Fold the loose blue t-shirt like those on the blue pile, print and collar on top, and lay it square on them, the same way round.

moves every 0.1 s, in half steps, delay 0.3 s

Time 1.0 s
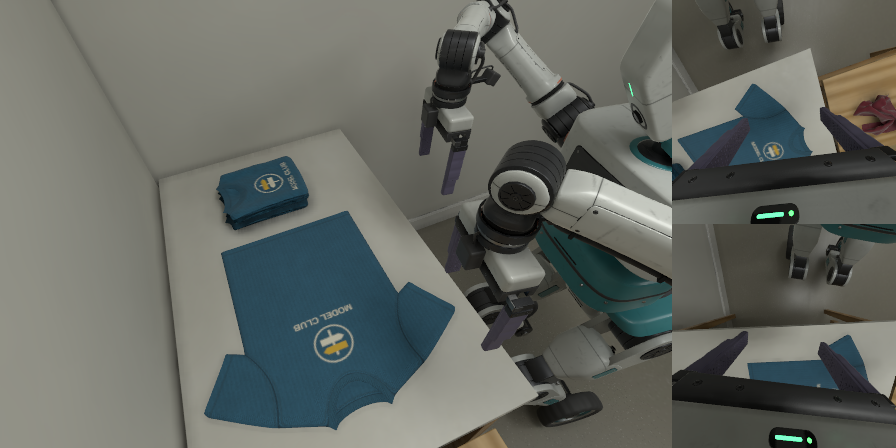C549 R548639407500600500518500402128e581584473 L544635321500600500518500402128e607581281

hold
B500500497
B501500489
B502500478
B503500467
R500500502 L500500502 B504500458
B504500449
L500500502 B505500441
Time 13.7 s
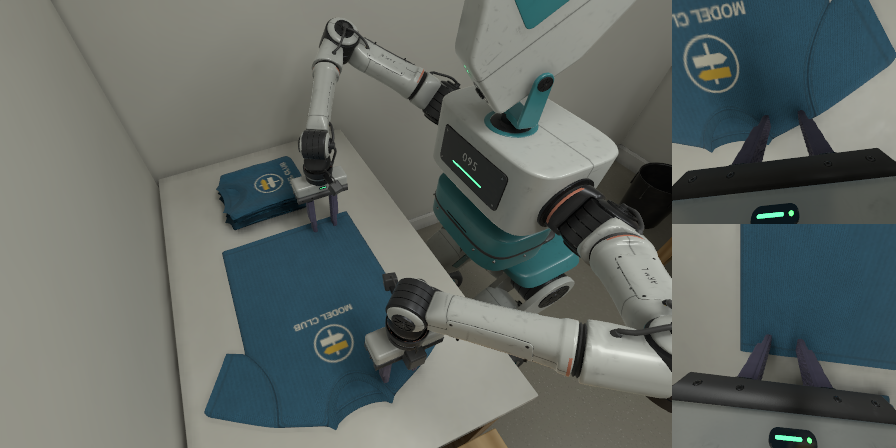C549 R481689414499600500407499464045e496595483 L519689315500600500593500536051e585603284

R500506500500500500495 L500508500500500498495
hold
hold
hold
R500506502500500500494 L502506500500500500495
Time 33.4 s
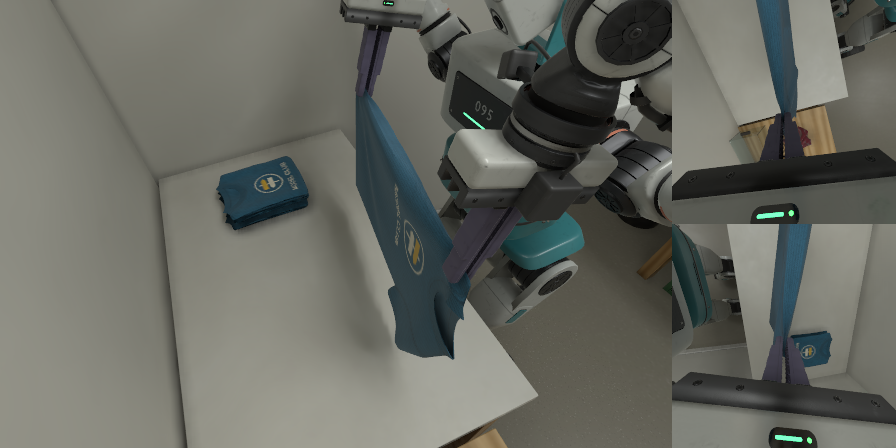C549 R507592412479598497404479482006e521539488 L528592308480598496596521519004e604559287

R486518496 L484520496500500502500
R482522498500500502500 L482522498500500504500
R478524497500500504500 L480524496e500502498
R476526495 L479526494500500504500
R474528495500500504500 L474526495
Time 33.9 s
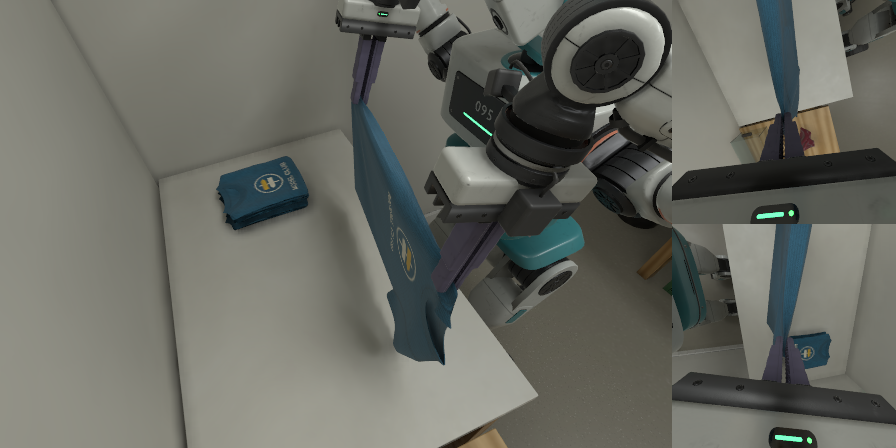C549 R505596412478598496404478482006e520541489 L524596307479598496596522518004e603561286

R473528493 L472528495498500504500
R470528495500500504500e492506497 L468530494498500504500
R468530494e492506497 L468530494500500504500
R466530494500500504500 L467530492500500504500
R463532492500500504500 L463530492499500506500
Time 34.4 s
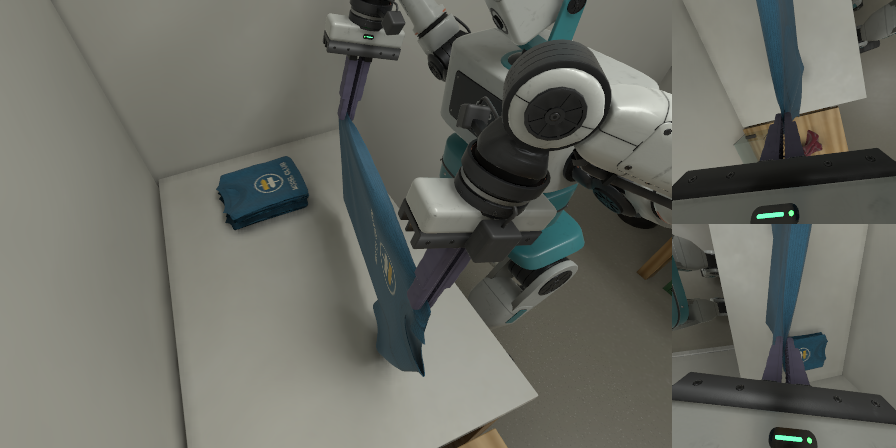C549 R497604410476597495405475482006e516543488 L517604306476597495595525518004e601562285

R463532492498500504500 L462532494
R462532494498500504500 L462532494500500504500
R460532493500500504500 L461532491499500506500
R459532491500500504500 L459532491
R461532491499500506500 L459532491500502504500
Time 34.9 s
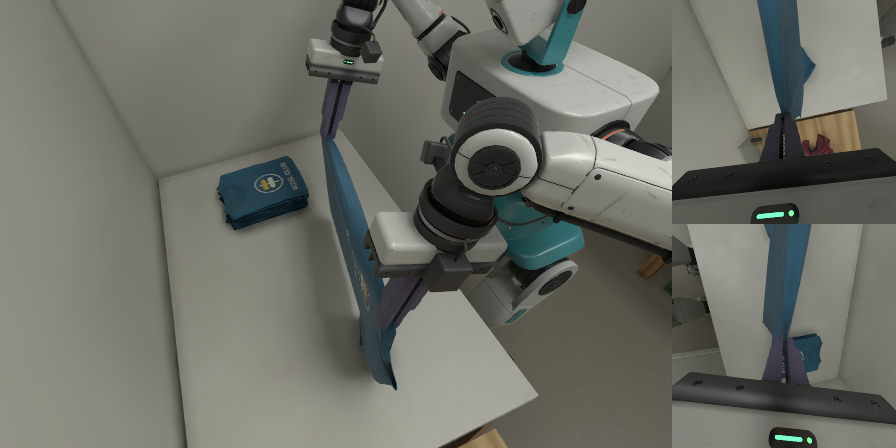C549 R487613408473596494406472482006e512546487 L507613304473596495594528518004e596564285

R460532493 L460532493497502506500
R460534493500500504500e487510490 L462534494497500506500e479504504
R461534491497500506500e489510491 L461534491e477504505
R463532492e487512490 L461532491500500504500e475508503
R462532494500500504500 L463532492499500506500e478510501
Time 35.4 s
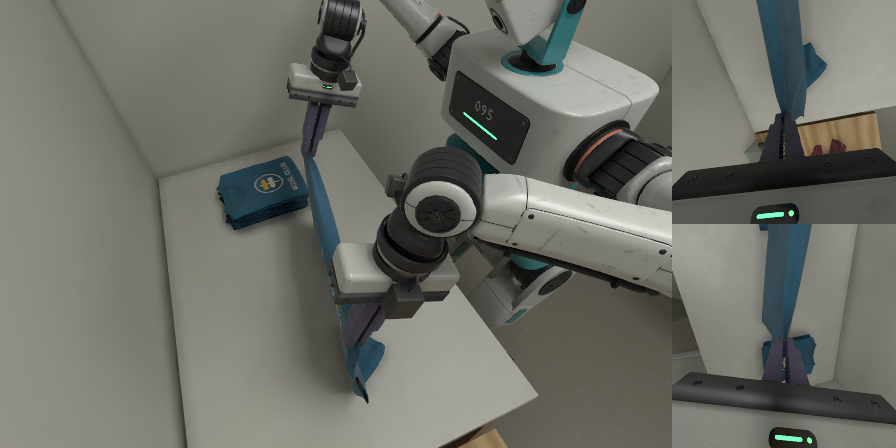C549 R476622406469595494407469482006e507550484 L496622302469595494593532517004e589567285

R462532494500500504500 L463532492499500506500
R465532492500500504500 L464532494499500506500
R465532492500500504500 L464532494
R466530494498500504500 L467530492500500504500
R468528494498500504500 L468528494500500504500
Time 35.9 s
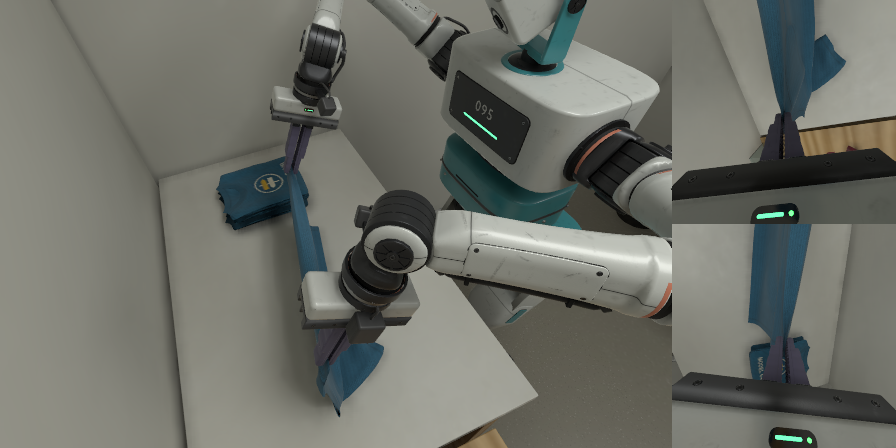C549 R466632404466594494408465482006e503553481 L485631300466594494592535517004e582569286

R470524495500500504500 L470524495498500504500
R472524495500500504500 L470524495498500504500
R472524495500500504490 L474524495500500504500
R476522495500500504500 L476520495500500504500
R478518496 L478518496
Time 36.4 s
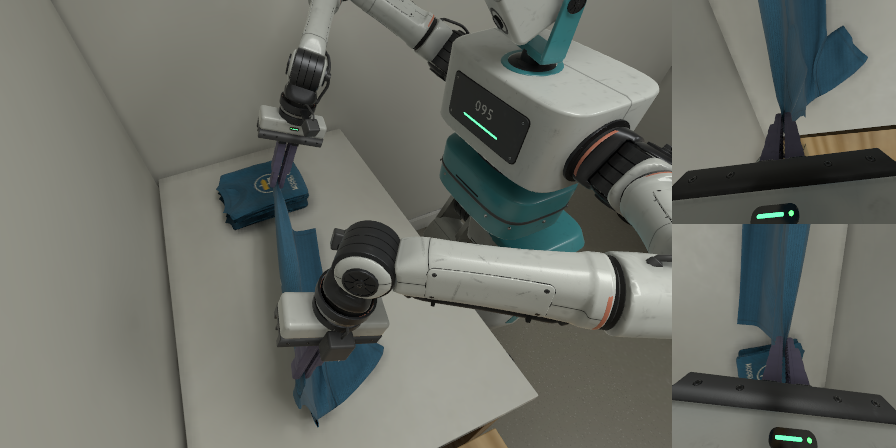C549 R457640403463593493409462482006e499558478 L476639298463593493591538517004e575573287

R480516496 L480516496500500504500
R484514496500500502500 L484516496
R488512497 L486512496
R492506499
L498502500
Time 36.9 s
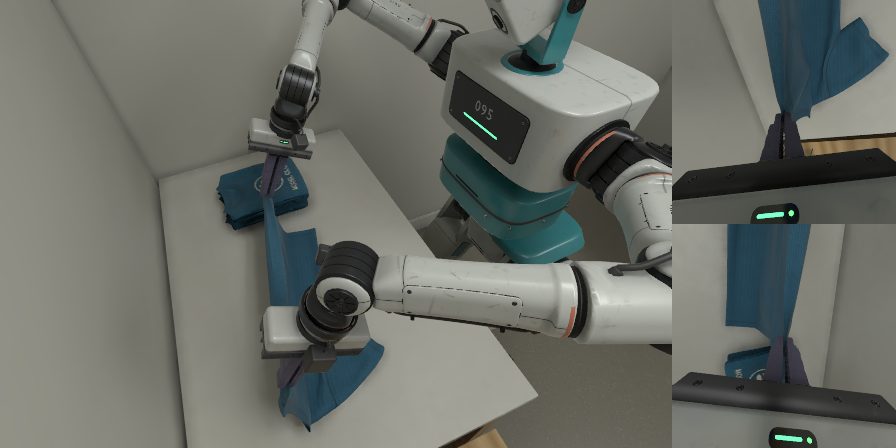C549 R450645401461592493410460483005e497561475 L470645297461592493590540517004e571576289

hold
hold
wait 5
R506500503498500502500 L506498501500500502500
R512500503498500504500 L512500501
R516502504 L516502502500500502500
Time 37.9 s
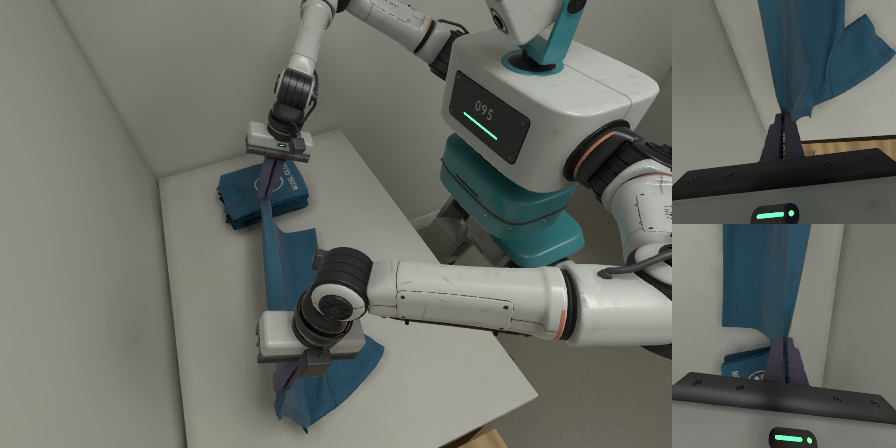C549 R449646401461592493410460483005e496562475 L469646296460592493590540517004e569577289

R518504504 L518502502
R520506504500500502500e499508510 L518504502500500502500
R522506504e497512512 L520506504e519494492
R524506505500500502500 L524506505500500502500
R524508505 L524508505
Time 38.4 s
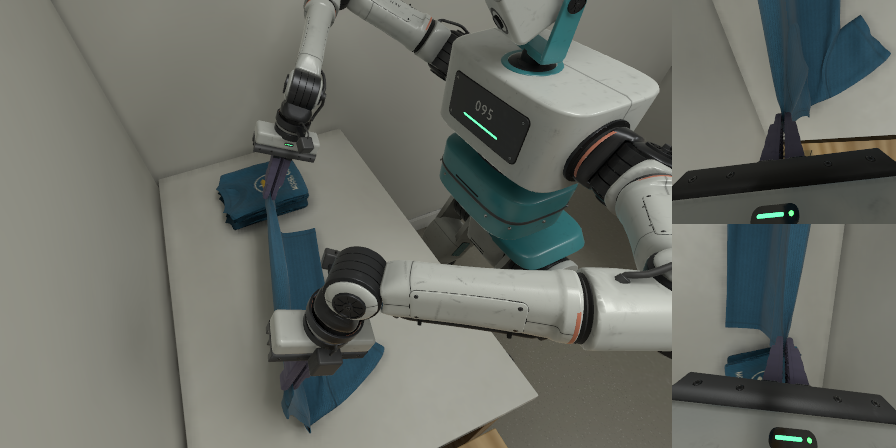C549 R452647402459591492411458483005e497561477 L472647297459591492589542517004e573577287

R524510505500502502500 L524510505500500502500
R526512505500502504500 L526510505500500504500
R528514505 L526514505
R528516505500500504500 L526518505500500502500
R526520505 L526520505500500504500
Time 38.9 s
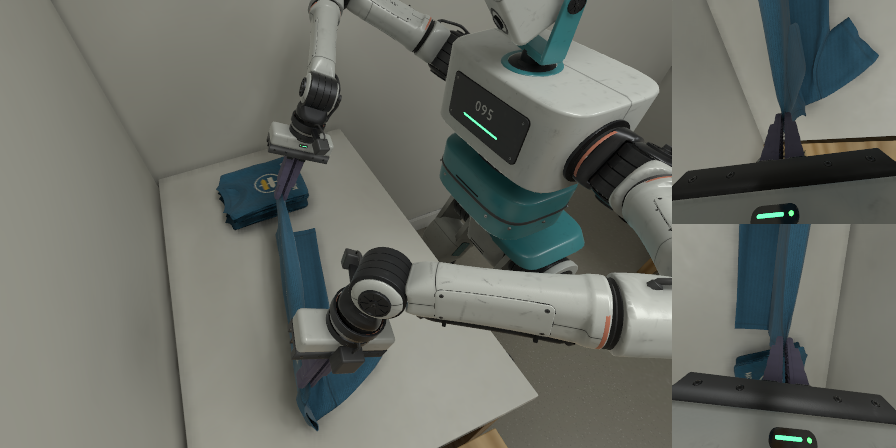C549 R459649403457590491412456484005e496563479 L478649298458590492589543517004e579576284

R526522505500500502500 L526522505498500504500
R526524505500500504500 L526524505498500504500
R528528505500500504500 L526526505500500504500
R528528505500500504500 L528528505
R528526505 L528526505500500504500e523526489
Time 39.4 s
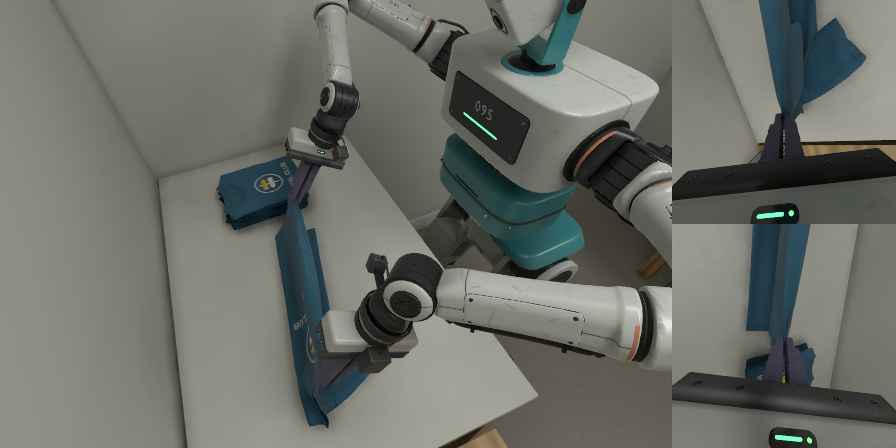C549 R466654404454589491413453484005e496563479 L486654299454589491587546517004e586578281

R528526505500500502500 L528526505e528528487
R528526505500500504500e489516493 L526526505500500504500
R528526505e484530496 L526526505
R526526505500500502500 L528526505500500502500
R526526505500500502500 L528526505500500502500
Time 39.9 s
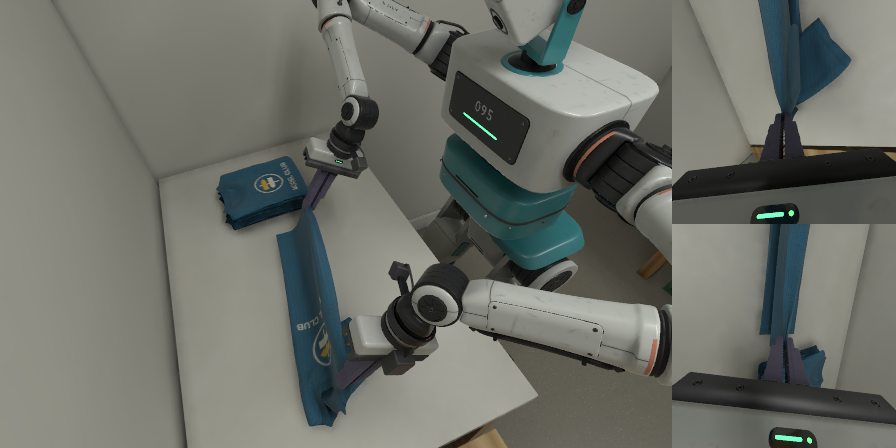C549 R474662406452587491414451484005e495565476 L493661301452587491585549516004e593584278

R528526505500500504500 L528528505500500502500
R528526505 L526526505e523530493
R527526507 L526524505500500502500e523528495
R528524505 L526524503
R526524505 L526522505
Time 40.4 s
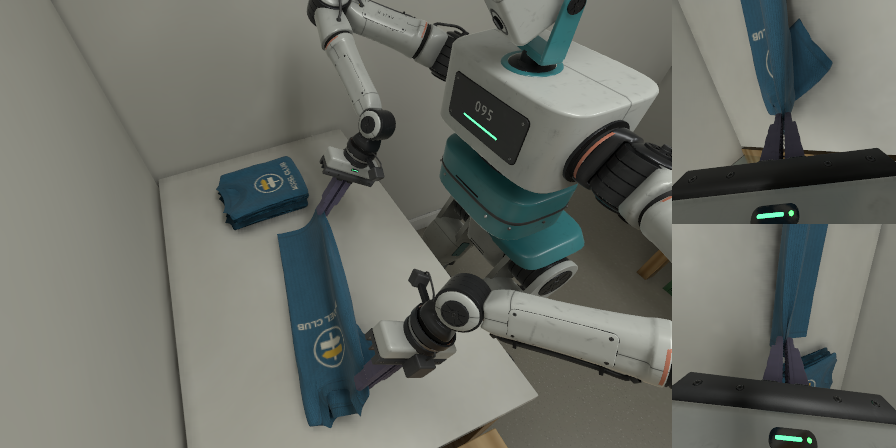C549 R481669407449585490416448484005e491571472 L501669302450586490584551516004e599588276

R526522505500500502500 L526522505
R524522505 L524522505500500502500
R524520505 L522522504
R524520505 L522520504
R522518504 L522518504e516518500
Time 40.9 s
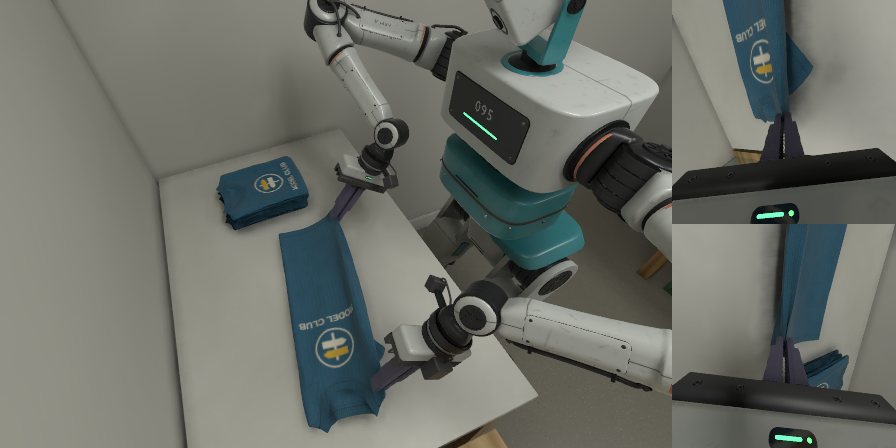C549 R489676409448585490416447484005e489576467 L508675304449585490584552516004e604594275

R520516504 L520516504e516520500
R518516504 L518516502
R518516504 L516514502
R516514504 L516514504
R514512504 L514512504
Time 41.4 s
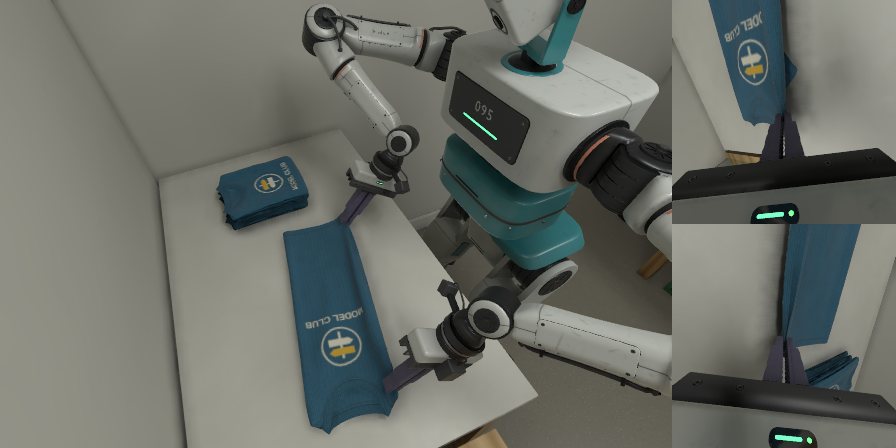C549 R495681410448585490417447485005e488581461 L514681305448585490584553516004e609598275

R512510501 L512510501
R510508501 L510508501
R506504503500500502500 L506504501
hold
hold
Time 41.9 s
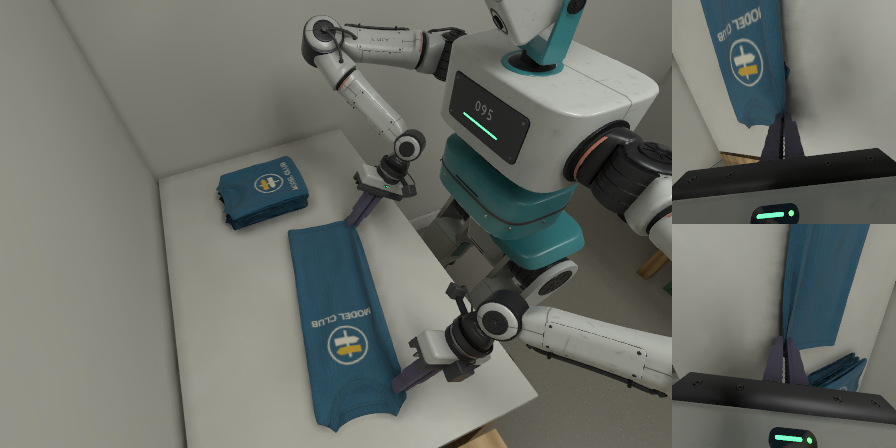C549 R499685411448585490417447484005e487585458 L518684306448585490583553516004e612600275

hold
hold
R500500500500500500510 L500500500498500502510
R502498500500500498508 L500500500498500502509
R502498500500500498517 L502500500500500500518
R504498500 L504500500
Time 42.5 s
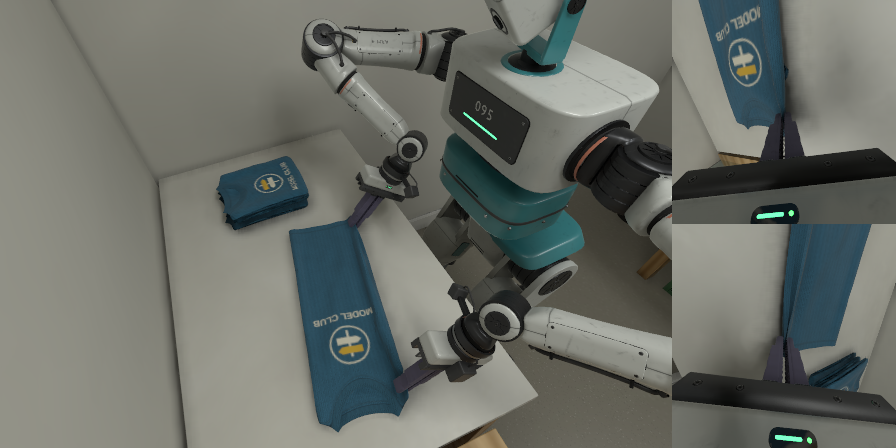C549 R500685411447584490417446484005e487586457 L519685306448585490583553516004e613600275

R504498500500500500515 L504498500500500500514
R504498500 L504498502
R504496500500500498503 L504496502500500498506
R506494501500500496500 L506494503500500496500
R506492503501500494500 L506492503501500494500
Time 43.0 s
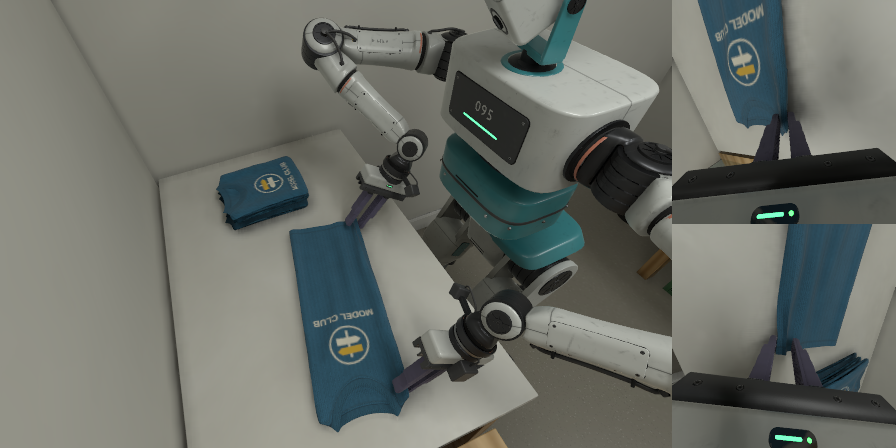C549 R501685411448585490416447484028e487586457 L519685306448585490583553516025e613600275

R508488503503500490500e504476515 L508488501501500490500
R508484503503500488507 L508484501503500488507
R506478501502500484500 L506478501504500486500
R506474501504500482506 L506474501504500482505
R504472500504500480500 L506472501504500480500
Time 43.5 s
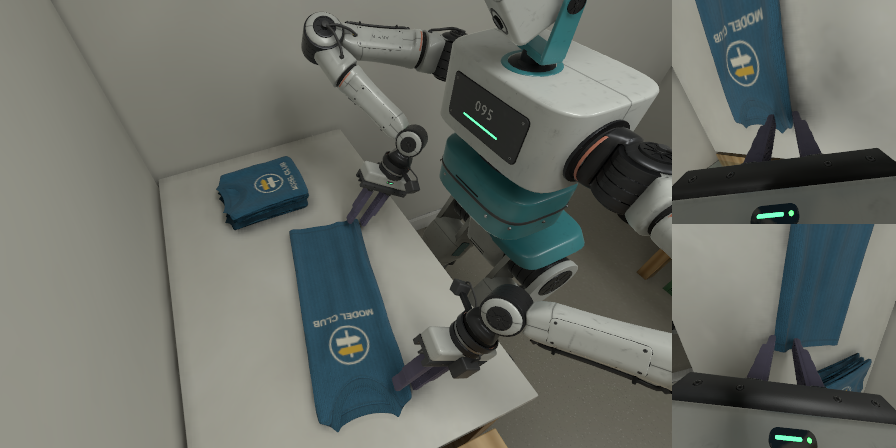C549 R502683411453588491414452484031e487583459 L521683306452587490586549516031e613599275

R502470500504500478505 L502470500504500478505
R500470502504500478500 L498470500503500476500
R496470500504500478505 L496470500503500478506
R492470497504500478500 L494472499504500478500e457472505
R492474499504500478505 L492474497504500478505e453468509
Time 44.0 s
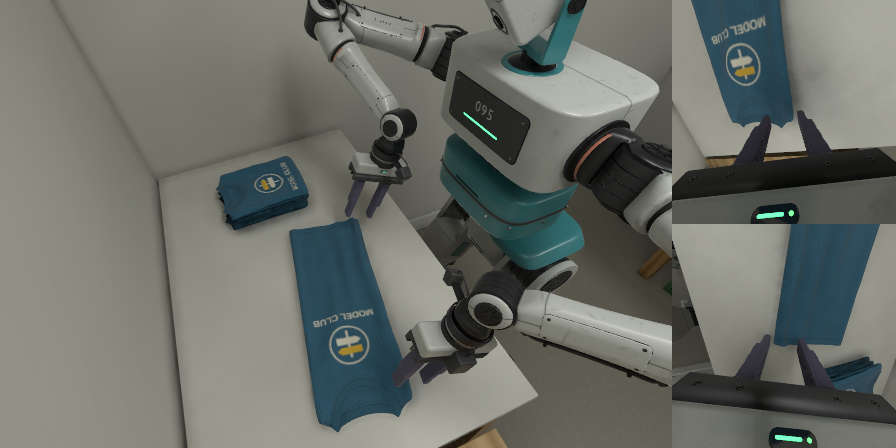C549 R504675412469595494407468482049e490575471 L522675306468594494593533518048e608595275

R492480499504500482500 L492480497502500482500e461478508
R492486499502500486500 L494484499502500486500
R496492500501500492500 L498492500503500492500
hold
hold
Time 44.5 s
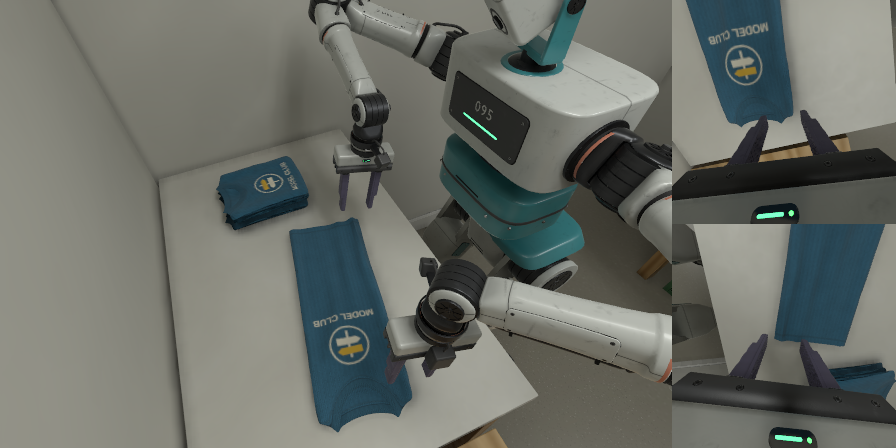C549 R502668411488599498402488481059e492573480 L521668306487599497597513518059e596588277

hold
R495502491500504500504 L497502506500494500504
R490504485500510500508e498494482 L497504512500488500507
R486504480500514500500 L496504516500486500500
R484504478500516500511 L496504520500484500510
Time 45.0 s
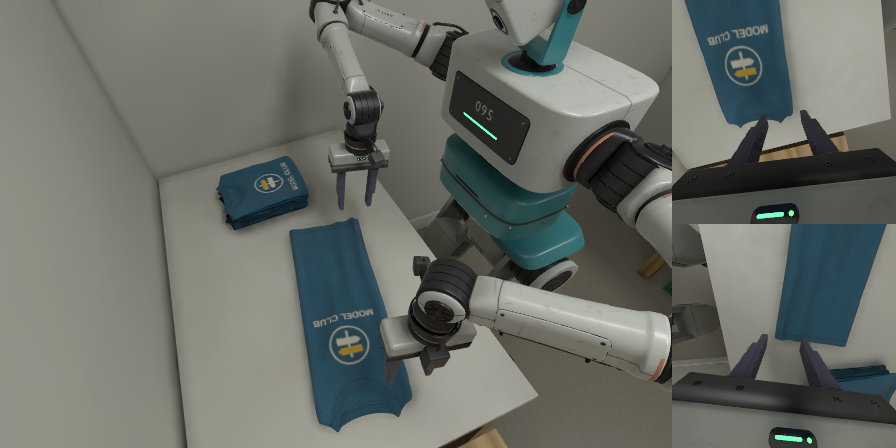C549 R502667411492600498402492481059e492573481 L520667306491600498598509518059e594587277

R481504474498520500500 L496506522502482500500
R479506469498522500500 L495506524502480500500
R478506467498524498500 L495506528502476500500
R476506465498524498500 L493508529502474500500
R476508463498526500500 L492508531502474500500
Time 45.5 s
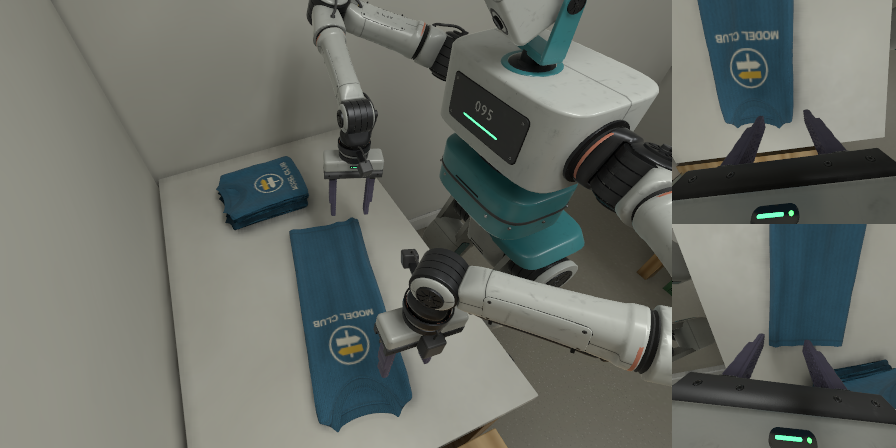C549 R498668406492600499400492495070e491573475 L519668311491600498594509532070e590587278

R476510461500528500500 L492508533502472500500
R475508459500530500500 L492508533504470500500
R475508459498530500500 L494508536504470500500
R475508457496530500500 L494508536502470500500e470492513
R475508455498532498500 L492508537502468500500e468490514
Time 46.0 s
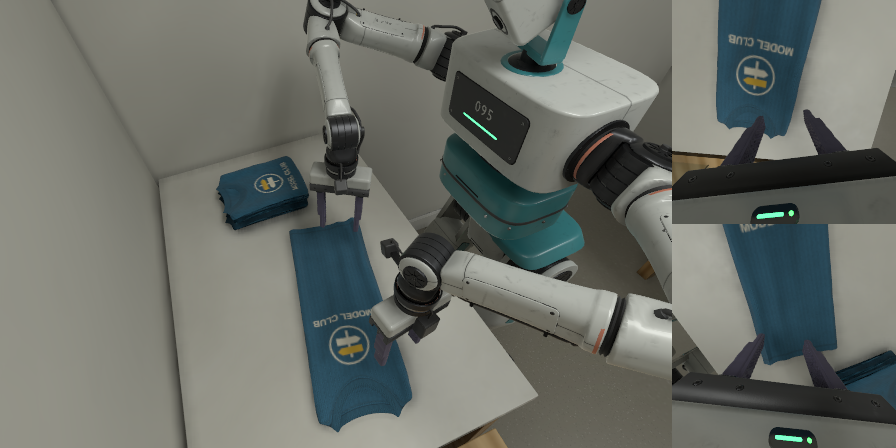C549 R491670396493600500402493520070e489576465 L518670319492600497583508555070e583586280

R477510455498532498500 L492508537504468500500
R477510455498532500500 L494510538504468500500
R479508457498532500500 L492510537502466500500
R481508458498534500500 L491510539502466498500
R483510458498534500500 L491510539504468500500
